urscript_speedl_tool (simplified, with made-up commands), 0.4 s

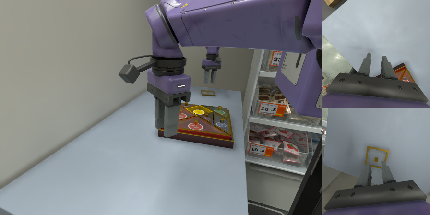R 284 276 1020, 0 100 0, -96 0 -27, 30. L 13 202 354, -1 100 0, -48 0 88, 30. Base. Camera 355, 1 40 92, 100 -1 0

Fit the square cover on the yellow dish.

right: speedl(in_tool([0.001, 0.000, 0.053, 0.00, 0.00, 0.00]), a=5)
right: rq_move(172)
left: speedl(in_tool([0.000, 0.000, 0.000, 0.00, 0.00, 0.00]), a=5)
left: rq_move(172)
set_base([0.000, 0.000, 0.000])
